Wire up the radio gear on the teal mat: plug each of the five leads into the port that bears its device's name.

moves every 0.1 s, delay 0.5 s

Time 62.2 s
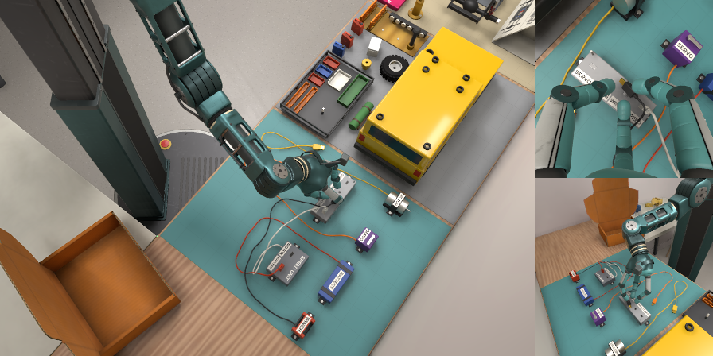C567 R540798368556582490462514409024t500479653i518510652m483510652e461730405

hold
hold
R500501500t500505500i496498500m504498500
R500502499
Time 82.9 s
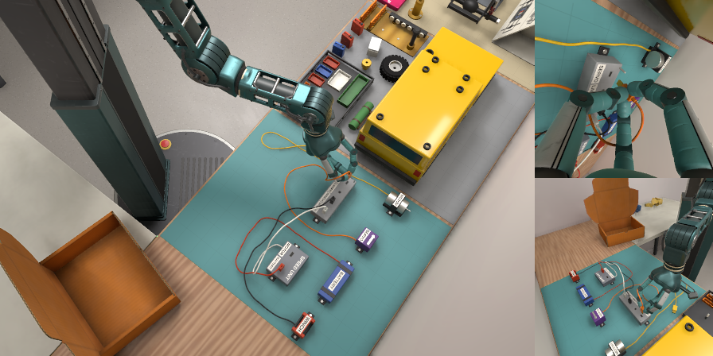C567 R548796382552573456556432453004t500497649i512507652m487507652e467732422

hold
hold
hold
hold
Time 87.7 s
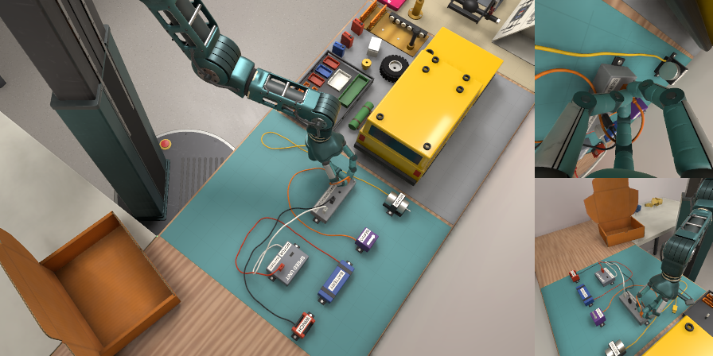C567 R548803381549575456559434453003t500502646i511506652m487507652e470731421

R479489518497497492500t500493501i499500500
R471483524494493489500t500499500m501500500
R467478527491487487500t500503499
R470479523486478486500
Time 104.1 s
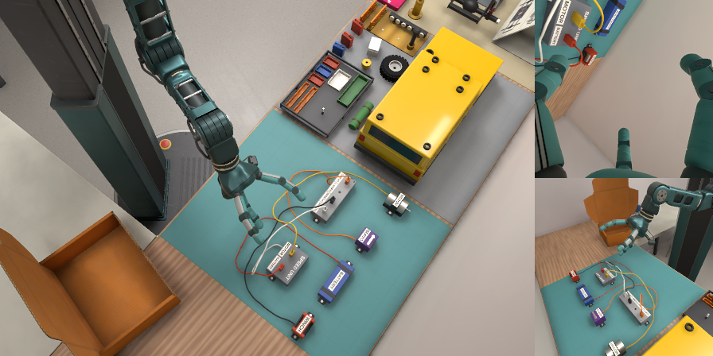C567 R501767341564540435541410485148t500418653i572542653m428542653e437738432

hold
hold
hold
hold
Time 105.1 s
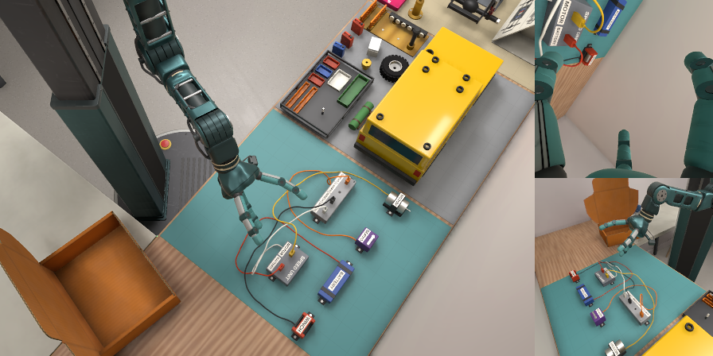C567 R501767341564540435541410485148t500415653i573542653m427542653e437738432

done
